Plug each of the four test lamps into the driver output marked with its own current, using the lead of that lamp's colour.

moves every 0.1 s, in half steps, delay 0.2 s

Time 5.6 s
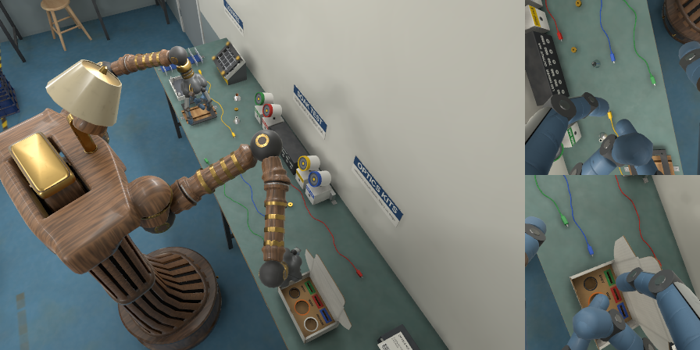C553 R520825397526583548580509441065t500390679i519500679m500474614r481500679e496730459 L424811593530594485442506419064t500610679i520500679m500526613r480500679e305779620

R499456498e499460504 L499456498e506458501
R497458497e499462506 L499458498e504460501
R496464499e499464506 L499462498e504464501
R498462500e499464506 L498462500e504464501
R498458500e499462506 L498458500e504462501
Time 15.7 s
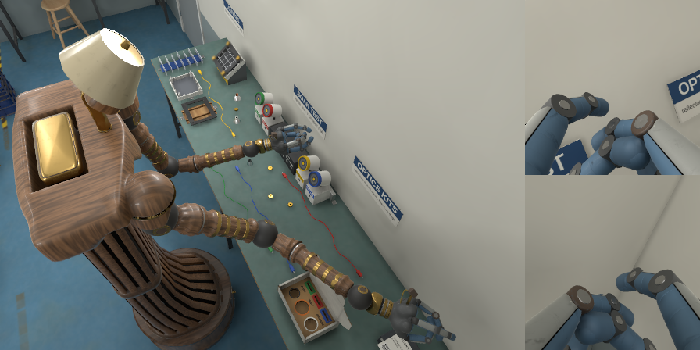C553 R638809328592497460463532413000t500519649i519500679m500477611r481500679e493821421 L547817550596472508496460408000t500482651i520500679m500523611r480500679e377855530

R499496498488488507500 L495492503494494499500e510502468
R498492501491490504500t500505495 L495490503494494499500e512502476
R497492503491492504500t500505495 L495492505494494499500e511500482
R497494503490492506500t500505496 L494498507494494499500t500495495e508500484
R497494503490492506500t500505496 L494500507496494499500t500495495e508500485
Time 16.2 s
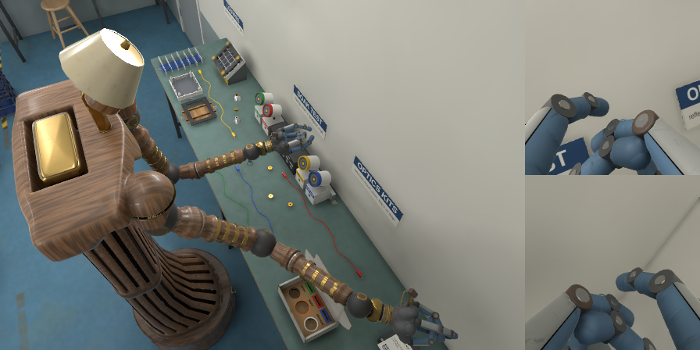C553 R639808328595500469469520407000t500518650i519500679m500476611r481500679e491824414 L547817550595472515500455411000t500481649i520500679m500524611r480500679e379856521

R496494501490492506500t500505496 L497500505496494499500t500495495e506500491
R498494501491492504500 L497498505494494499500t500495496e507498496
R498494501491492504500t500506492 L497496505494494499500t500494495
R497496503490492506500 L495496505494496499500t500494492
R495494505481486510500t500506492 L494498509490492499500
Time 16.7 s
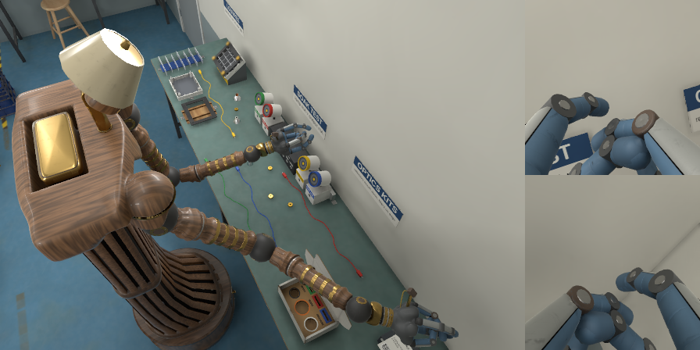C553 R639808328597502476475510404000t500518651i519500679m500477611r481500679e491825410 L547817552594471521504451413000t500482651i520500679m500523611r480500679e380856518

R493488511465474518500 L491500518484482500500
R490486514453464521500 L490502524477478500500
R485486519447460522500 L485508525475476500500
R481488526445458523500t500505495 L482512529475476502500t500495494
R481488534445456523500 L480516530474476504500t500495495
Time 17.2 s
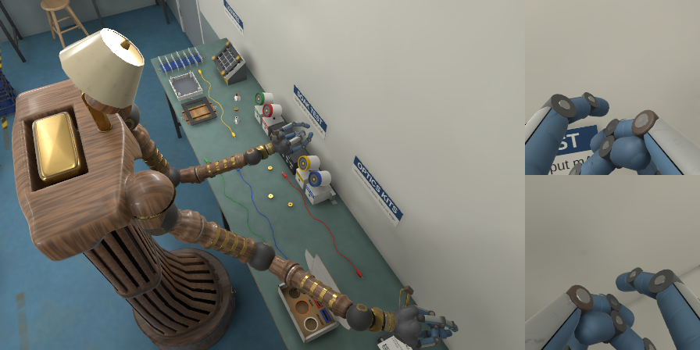C553 R638807331599512494497479402000t500519650i519500679m500476611r481500679e490826398 L545818556590475537515439422000t500481649i520500679m500524611r480500679e380856517

R480492538443454521500t500505495 L478520531474476504500
R477498544443452521500t500505496 L474522530474478506500t500495496
R476504547443452523500t500506495 L472524528473478508500t500495496
R475508551441452522500t500506492 L470528528473478508500t500495496
R474518553443452523500 L469532525473480508500
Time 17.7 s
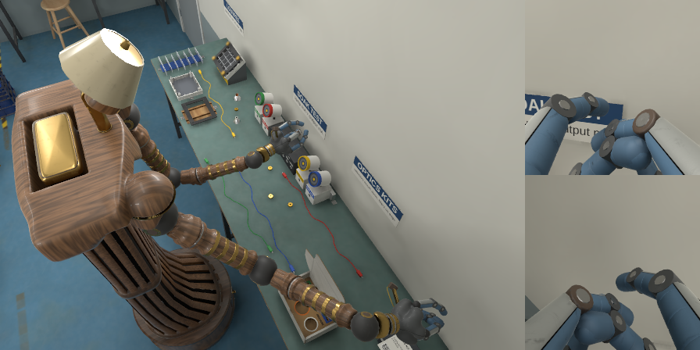C553 R633807342591537521541437434000t500518651i519500679m500477611r481500679e493822385 L540824565580491559532423444000t500482651i520500679m500524611r480500679e382856517

R475526558445450521500 L465534522471480509500t500494492
R476532562445450521500 L464536520471480509500t500494491
R475542564445450523500 L465538516473482510500t500494492
R475548566447452524500t500505495 L464540513472482512500
R476552568449452522500 L462542511470482511500
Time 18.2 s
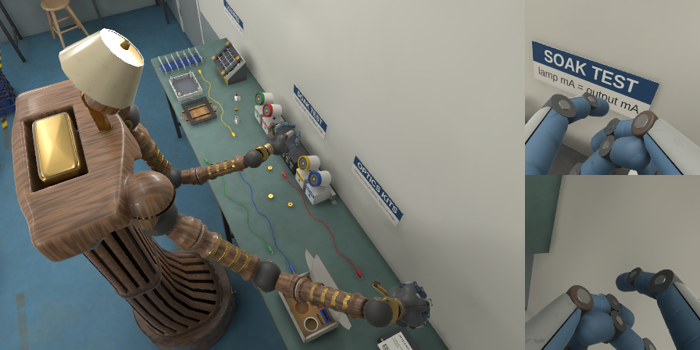C553 R626818360565570528572431506000t500519649i519500679m500476611r481500679e496817380 L530837572567516573547415476000t500481649i520500679m500524611r480500679e383856516

R476560568451452523500t500505495 L461546509468484511500
R476566568453454523500t500505495 L460548504468486511500t500495495
R476570570455454522500t500505496 L461548498470486511500t500495495
R474574572455454522500t500506495 L464552495470486511500t500495496
R473578574456456520500t500506492 L468554490469486509500t500495496
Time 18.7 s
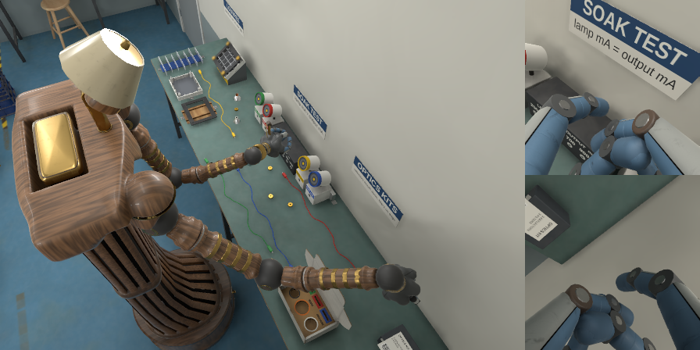C553 R619836378538592513567463565000t500518651i519500679m500477611r481500679e498815382 L519851573553543573557418507000t500482651i520500679m500524611r480500679e384856517

R471580573456456518500 L472556487469488509500
R469580573458456518500 L477558484469490507500t500494492
R469582575460456519500 L483562479472492505500
R467584574461454517500 L490564475474492506500
R465586574461454515500t500505495 L499564473475494502500
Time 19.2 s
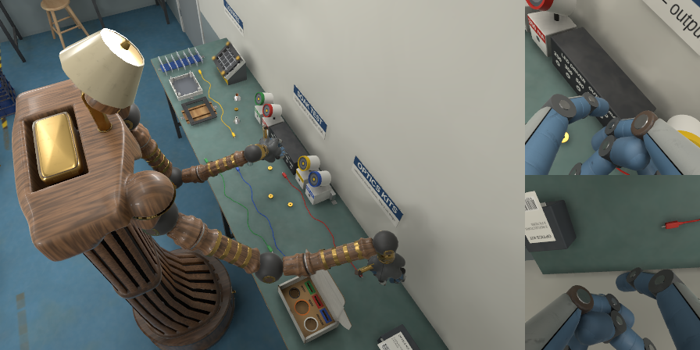C553 R611860397520597486534506594000t500519649i519500679m500476611r481500679e497818391 L513868568542566562560428535000t500481650i520500679m500523611r480500679e384856517

R460584575462454513500 L507564471477496500500
R458584576462454511500t500505495 L512564470480498499500
R459582572465456510500t500505496 L516560471482498498500t500495495
R460574568466458510500t500505496 L517556473484500496500t500495495
R460566560471462507500 L517550475487500495500t500495496
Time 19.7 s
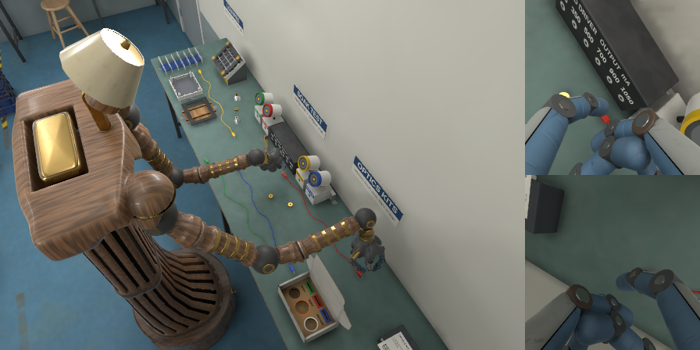C553 R601884416520589460489543590000t500518651i519500679m500476611r481500679e492825402 L515887560539577550559437551000t500481650i520500679m500524611r480500679e385855517

R464556553476466506500t500506492 L512542476491500496500t500495496
R471544542482472506500 L509532480493502496500
R478532529487480503500t500506492 L507522487495502497500t500494492
R485518517492488500500 L504514493
R491506510 L501504496498500500500t500494492
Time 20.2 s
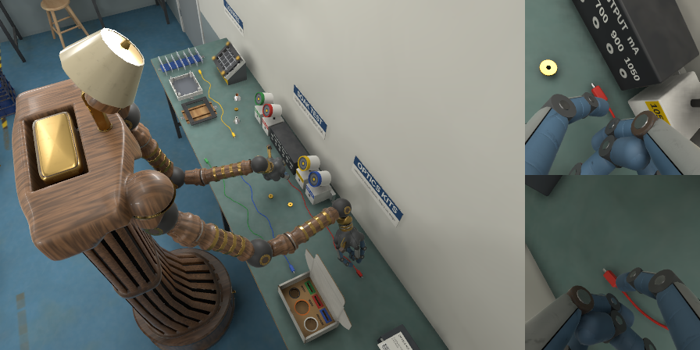C553 R594898429529580448462559571000t500519649i519500679m500477611r481500679e486829408 L519898554542580543557440556000t500482651i520500679m500523611r480500679e386855517

Rt500505495 L498500500498500500500
hold
Rt500505495 Lt500495494
Rt500505496 Lt500495495
Rt500505496
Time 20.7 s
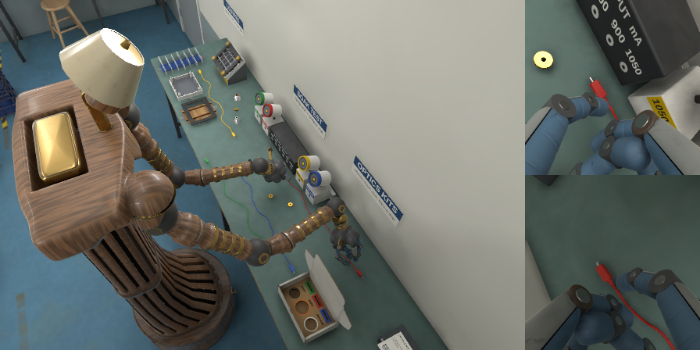C553 R593899430530580447461560569000t500518651i519500679m500476611r481500679e486830409 L520899553542580542557440556000t500481649i520500679m500524610r480500679e386855517

R496496499 Lt500495496
Rt500506492 Lt500495496
hold
Rt500506492 Lt500494492
hold
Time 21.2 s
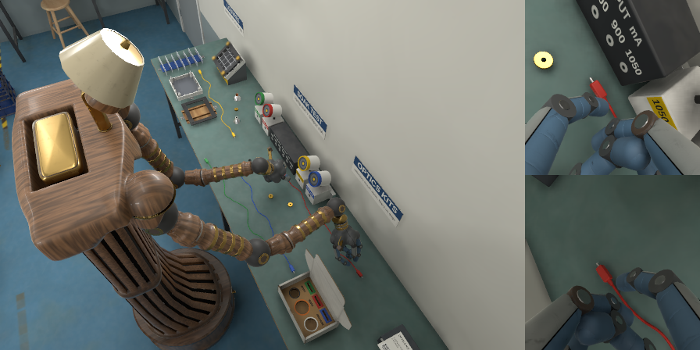C553 R593899430530580448461560570000t500519649i519500679m500477611r481500679e486830408 L520899553542580542557440556000t500481650i520500679m500523611r480500679e386855517

L498498501
Rt500505495 L500502506500506498500
L503506511500512498500
Rt500505495 L508514518501522496500
Rt500505496 L514520524503530495500t500495495
L515526529504532493500t500495495
L515528529504532491500t500495496
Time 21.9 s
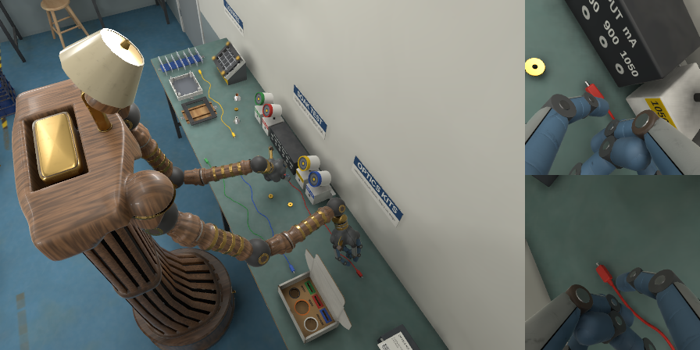C553 R593899430530580448461560570000t500518651i519500679m500476611r481500679e486830408 L522901556549579538562438548000t500481650i520500679m500524610r480500679e384856517

Rt500506492 L514530524504524491500t500495496
L512530518504516493500
Rt500506492 L508528508t500494492
L505522505
Rt500505494 L500516502
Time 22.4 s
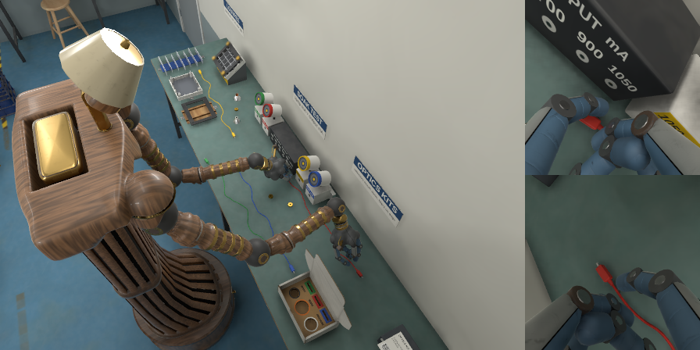C553 R593899430530580448461560570000t500519649i519500679m500477611r481500679e486830408 L527910562560574529567433531000t500482651i520500679m500523611r480500679e382856519

L494512499
Rt500505495 L487508495
L478502490
Rt500505496 L469498486t500495495
Rt500505496 L461500484t500495495
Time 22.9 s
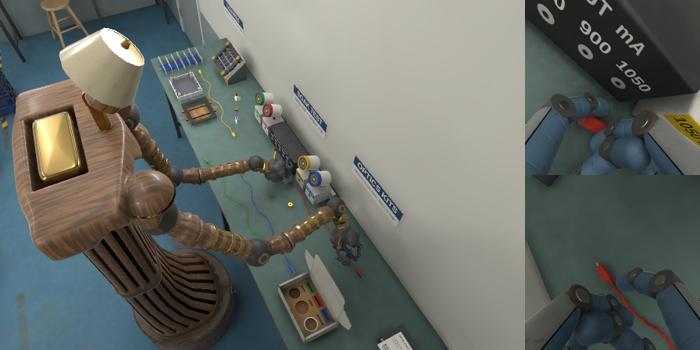C553 R593899430530580448461560569000t500518651i519500679m500476610r481500679e486830408 L525913561561574529567433531000t500481650i520500679m500524610r480500679e380856518

L459498483t500495496i501499501
Rt500506492 L461496484t500495496i500499500
L470488486500498500500
L480476489500494502500t500494492
L487458484498486501500
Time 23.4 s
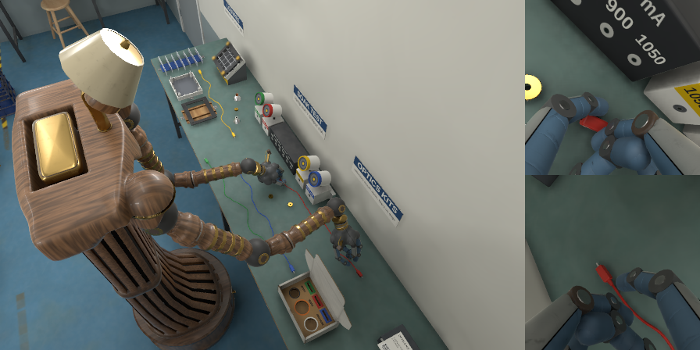C553 R593899430530580447461560570000t500519650i519500679m500477611r481500679e486830408 L516912557561574529567433532000t500482652i520500679m500523611r480500679e371858513

L490448483498476501500
L492454482497468503500
Rt500505495 L496464483497464505500
Rt500505495 L502480486497462505500
Rt500505496 L505492489495462505500t500495495
